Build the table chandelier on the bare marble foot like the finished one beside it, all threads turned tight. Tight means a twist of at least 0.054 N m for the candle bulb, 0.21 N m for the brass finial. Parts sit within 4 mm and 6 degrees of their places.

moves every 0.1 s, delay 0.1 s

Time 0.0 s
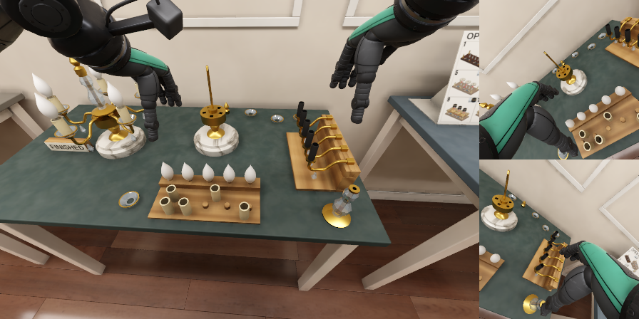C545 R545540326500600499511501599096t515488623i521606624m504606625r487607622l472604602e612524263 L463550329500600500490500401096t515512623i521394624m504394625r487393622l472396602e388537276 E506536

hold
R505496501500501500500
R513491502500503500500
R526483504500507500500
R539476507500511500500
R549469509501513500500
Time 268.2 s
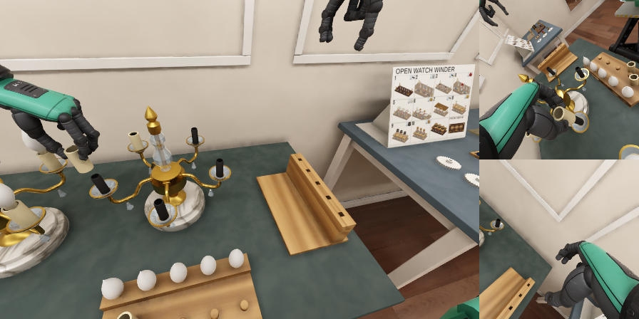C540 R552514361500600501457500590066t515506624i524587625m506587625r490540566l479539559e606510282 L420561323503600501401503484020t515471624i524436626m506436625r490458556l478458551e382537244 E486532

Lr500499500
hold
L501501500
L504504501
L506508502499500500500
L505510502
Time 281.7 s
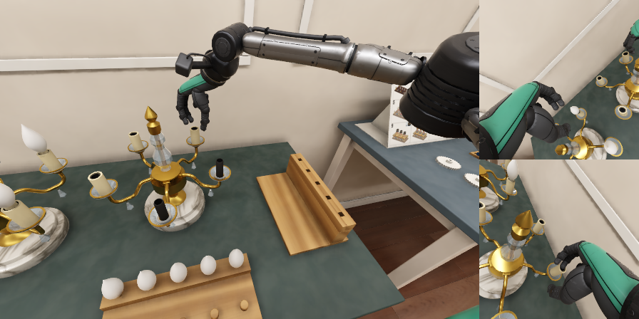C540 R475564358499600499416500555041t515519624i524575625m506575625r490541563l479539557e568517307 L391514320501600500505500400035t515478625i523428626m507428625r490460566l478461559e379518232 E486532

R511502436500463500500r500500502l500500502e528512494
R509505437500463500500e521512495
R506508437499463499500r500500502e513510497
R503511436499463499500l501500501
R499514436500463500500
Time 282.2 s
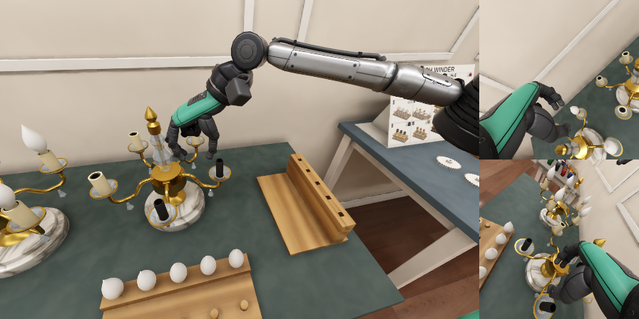C540 R479566326500600500400500494041t515519624i524575625m507575625r490541566l478539559e582523304 L391514320501600500505500400035t515478625i523428626m507428625r490460566l478461559e379518232 E486532

R496516437500463500500
R493519437499463499500e483511508
R491521437499464499500e477510509
R488524438499464500500e470512510
R485527440500465500500
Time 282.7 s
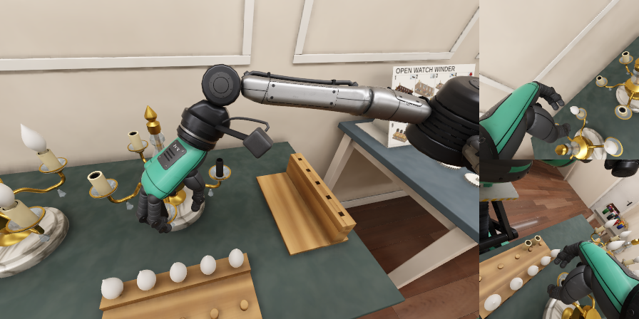C540 R477573297501600501420501440041t515519624i524575625m507575625r490541566l479539560e577529306 L391514320501600500505500400035t515478625i523428626m507428625r490460566l478461559e379518232 E486532

R483532442500466500500
R482535446500468500500
R482541452499472500500e451521502
R484545460499477500500e456521499
R488544474500485501500e469521497
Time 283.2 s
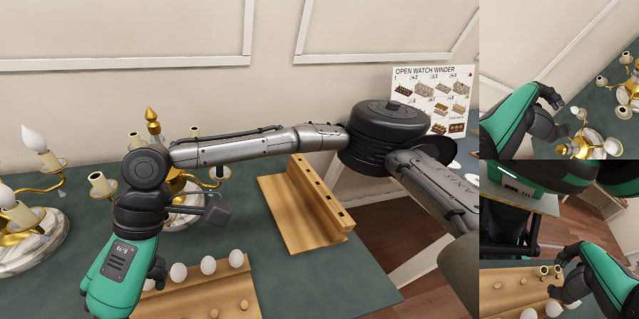C540 R467593267501600500470501405041t515519624i524575625m507575625r490541566l479539560e554538310 L391514320501600500505500400035t515478625i523428626m507428625r490460566l478461559e379518232 E486532

R494538486500492501500e484519497
R498527495500497501500
R500518499
R500509500
hold
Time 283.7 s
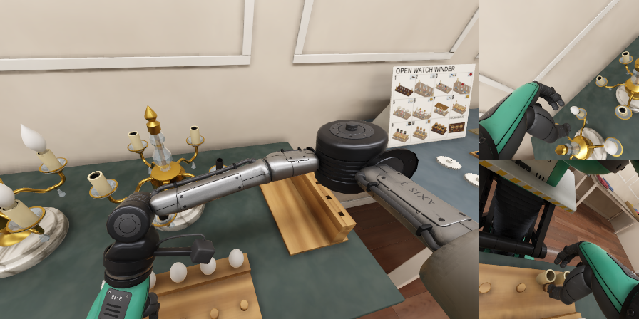C540 R465608261500600500481500402041t515519624i524575625m507575625r490541566l479539560e545546309 L391514320501600500505500400035t515478625i523428626m507428625r490460566l478461559e379518232 E486532

R500500500
hold
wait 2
R501505500t500501500m500499500
R502511500499500499500t500505500i499497500m500497500r500500499l500500499
R501516500t500502500i500498500m500498500l500500499
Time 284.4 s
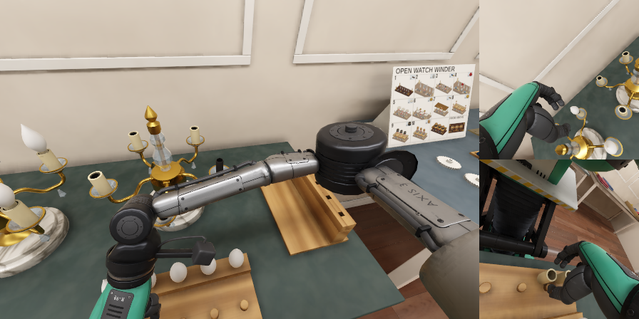C540 R465610261500600500481500402040t515519624i524575625m507575625r490541566l479539560e545547309 L391514320501600500505500400035t515478625i523428626m507428625r490460566l478461559e379518232 E486532

R500516500t500502500
R500513500t500507499i500496500m500496499r500500499l500500499
R500508500t500501500i500499500m500499500r500499500l500500501
R501504500t500505499i500497499m500497499r500500499l501500500
Rt500497500i500501500m500500501r500500501l500500501
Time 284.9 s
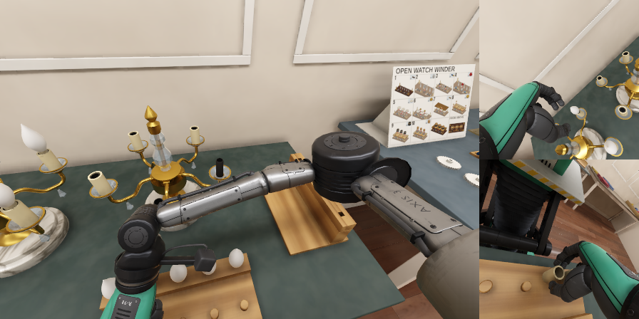C540 R465616261500600500481500402031t515525624i524571625m507571625r490540565l479539559e545551308 L391514320501600500505500400035t515478625i523428626m507428625r490460566l478461559e379518232 E486532

Ri500501500
hold
Rt500501501i500498501m500497500
Rt500507500i500492500m500494499
Rt500504500i500495500m500494499
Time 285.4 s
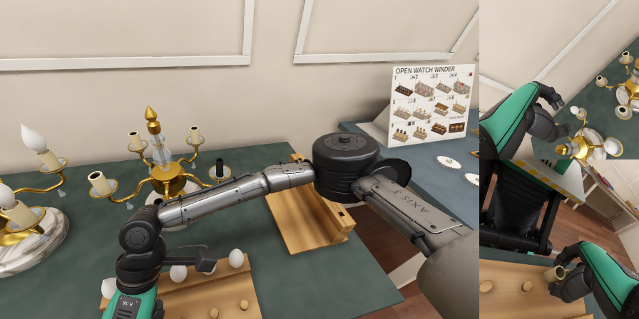C540 R466616261500600500481500402031t515524624i524570626m507569626r490540566l478539560e545551308 L391514320501600500505500400035t515478625i523428626m507428625r490460566l478461559e379518232 E486532

Rt500504500i500494500m500495500
Rt499500500i500499500m499500500
Rt500506499i499497499m500499499r500500499l501500499
Rt501511497i499496498m500497498r500500497l501500497
Rt502513496i499495498m500495498
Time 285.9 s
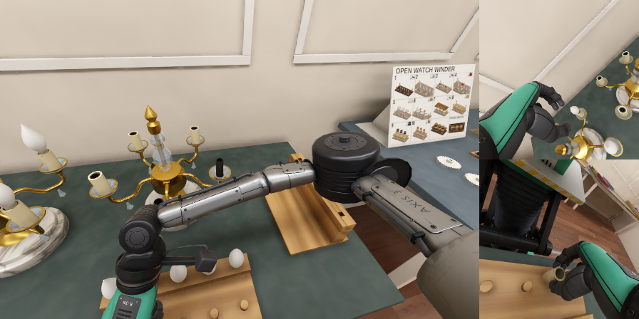C540 R466616261500600500481500402023t515528624i524565625m506566625r490540566l479539559e545551308 L391514320501600500505500400035t515478625i523428626m507428625r490460566l478461559e379518232 E486532

R500498500t501511497i499494498r500500497l501500497
R500491500t501511497i499493498m500494498r500500497
R500481500r500500497l500500498e503488503
R502467505500502500500r500500497l500500498e506481504
R504456512500504500500e513478505
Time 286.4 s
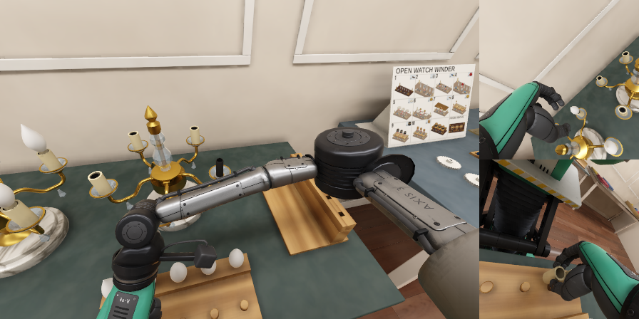C540 R466613261500600500481500402021t515529624i523565625m507565625r490540561l479539555e545549308 L391514320501600500505500400035t515478625i523428626m507428625r490460566l478461559e379518232 E486532

R509452525500507500500m499494498r500501497l500501498e524477505
R513454537500510500500e530479503
R515457546500513500500e535481501
R516461550499514500500r499501498l500501498e534483499
R517465552499515500500e533485497
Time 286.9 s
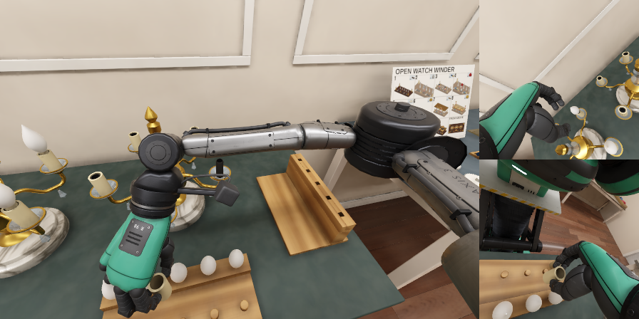C540 R470590276500600500467500406021t515529624i523565625m506565625r490541558l479540553e558539310 L391514320501600500505500400035t515478625i523428626m507428625r490460566l478461559e379518232 E486532

R518467554500515500500e529487496
R518470555501516500500r500502499l500501500e526488495
R518472556500516500500e522490495
R519473557500516501500e516491496
R519475557500516501500e514492496
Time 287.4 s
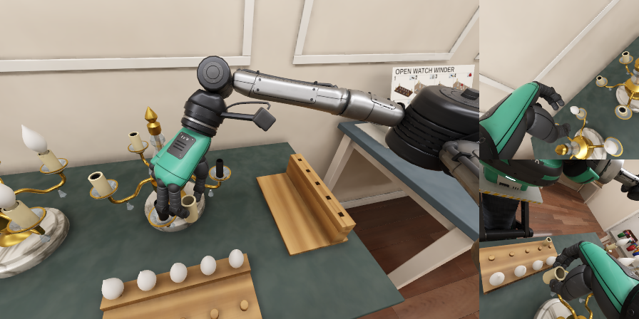C540 R480573307498600499440498420021t515529624i523565625m506565625r490543556l478542551e572532308 L391514320501600500505500400035t515478625i523428626m507428625r490460566l478461559e379518232 E486532

R519478558500516500500e508491497
R518480556500516500500e502491499
R516485548501514500500e501494499
R512490537501511500500e499496500
R508496525501507500500
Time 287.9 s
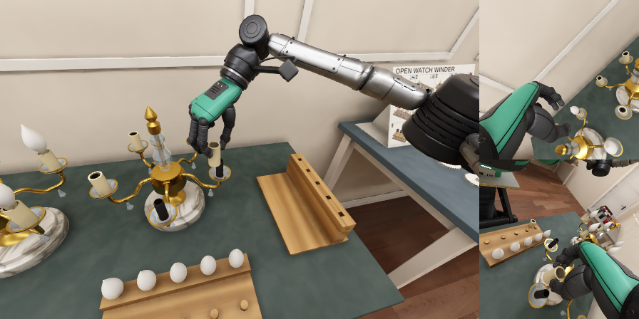C540 R489563332497600499422497437021t515529624i523565625m506565625r490543556l478542551e576528306 L391514320501600500505500400035t515478625i523428626m507428625r490460566l478461559e379518232 E486532

R505501516501504500500
R503501508501502500500
hold
hold
Rt500511497
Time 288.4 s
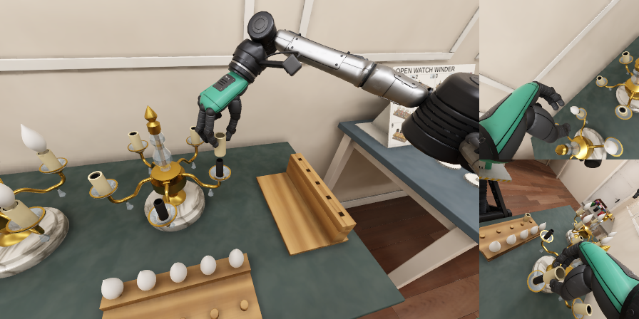C540 R492562340497600500417498444021t515529624i523565625m506565625r490543556l478542551e575528306 L391514320501600500505500400035t515478625i523428626m507428625r490460566l478461559e379518232 E486532

R499501499
R499506499
R499511498
R500511498
R500509499500500501500
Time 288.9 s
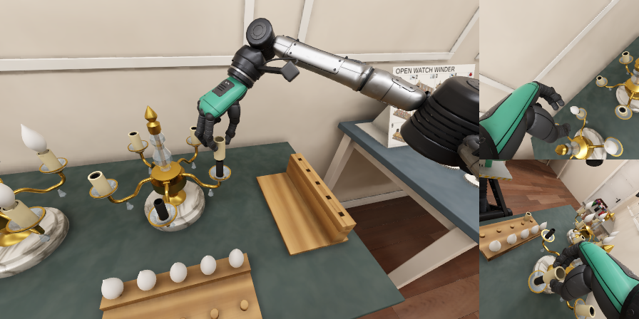C540 R491565340497600500418498443021t515529624i523565625m506565625r490543556l478542551e576529307 L391514320501600500505500400035t515478625i523428626m507428625r490460566l478461559e379518232 E486532

R500509500
R500512500
R500517500
R499521500
R499522500e501506500
